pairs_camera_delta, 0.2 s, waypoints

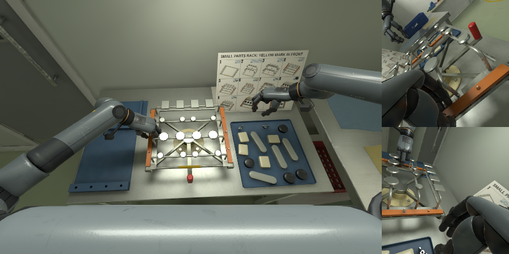R 287 -68 698, -17 58 80, -79 -57 24, 22, tips 17 27 124, 25 66 125, 6 66 124, -13 40 67. L -177 41 736, 0 47 88, -100 1 -1, 17, tips 16 -29 124, 25 -62 124, 6 -62 125, -13 -42 56. Base. Head 0 60. Camera 753, 0 -50 -87

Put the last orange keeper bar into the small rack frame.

R: position x=-14 y=+24 z=+53 rotation rx=+2.3 ry=+5.3 rz=+0.6 grip=-1 thumb thumb_x=+0 thumb_y=+0 thumb_z=+0 index index_x=+0 index_y=+0 index_z=+0 middle middle_x=+0 middle_y=-1 middle_z=+0 ring ring_x=+0 ring_y=+0 ring_z=+0 | L: position x=+0 y=-1 z=-1 grip=+5 thumb thumb_x=+0 thumb_y=+4 thumb_z=+0 index index_x=+1 index_y=-5 index_z=+0 middle middle_x=+0 middle_y=-5 middle_z=+0 ring ring_x=+0 ring_y=+0 ring_z=+1 | base forward=+0 left=+0 turn_left=+0.0 | head pan=+0.1 tilt=+0.0
